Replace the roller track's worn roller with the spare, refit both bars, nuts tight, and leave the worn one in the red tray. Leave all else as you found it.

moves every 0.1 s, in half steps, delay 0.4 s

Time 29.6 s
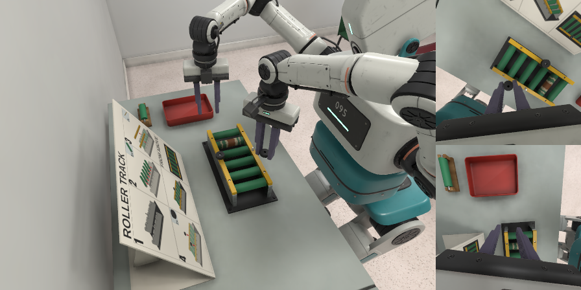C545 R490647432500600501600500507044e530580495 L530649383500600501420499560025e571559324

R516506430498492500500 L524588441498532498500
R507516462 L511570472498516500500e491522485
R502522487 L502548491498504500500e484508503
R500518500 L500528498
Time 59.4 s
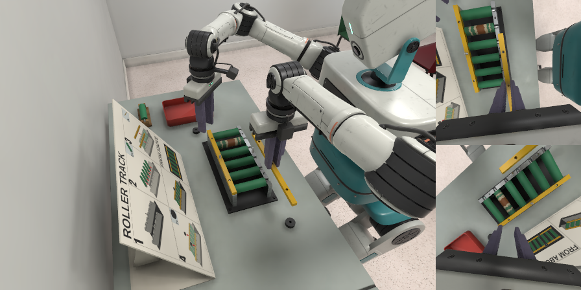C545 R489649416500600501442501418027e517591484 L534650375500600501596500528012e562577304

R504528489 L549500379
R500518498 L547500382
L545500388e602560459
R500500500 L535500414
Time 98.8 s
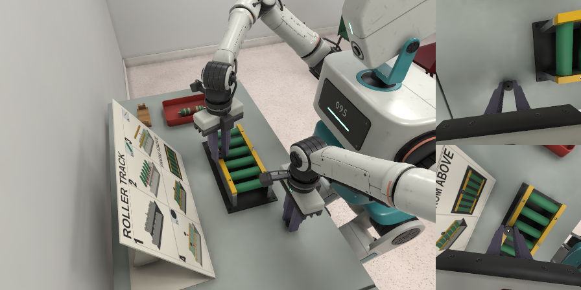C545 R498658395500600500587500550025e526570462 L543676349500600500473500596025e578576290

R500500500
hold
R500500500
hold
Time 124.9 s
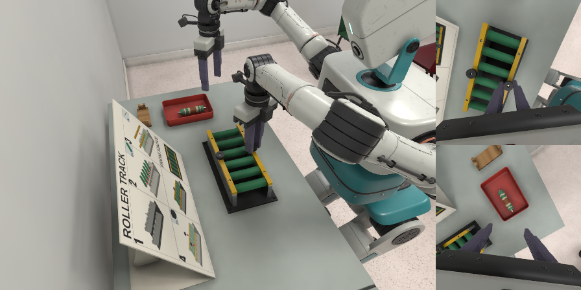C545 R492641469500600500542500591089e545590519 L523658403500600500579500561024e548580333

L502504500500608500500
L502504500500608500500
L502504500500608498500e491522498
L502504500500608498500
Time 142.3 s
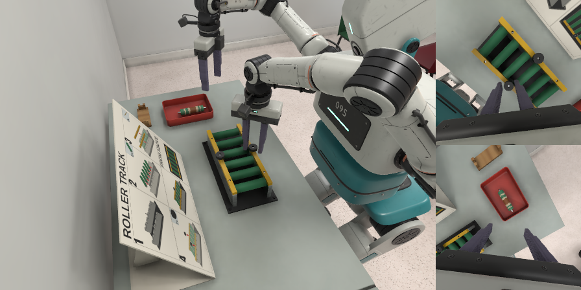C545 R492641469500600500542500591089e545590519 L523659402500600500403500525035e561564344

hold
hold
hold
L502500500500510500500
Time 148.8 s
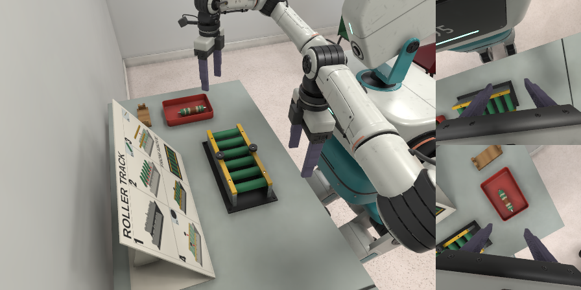C545 R492641469500600500542500591089e545590519 L548638371500600500511500401090e562583298

done
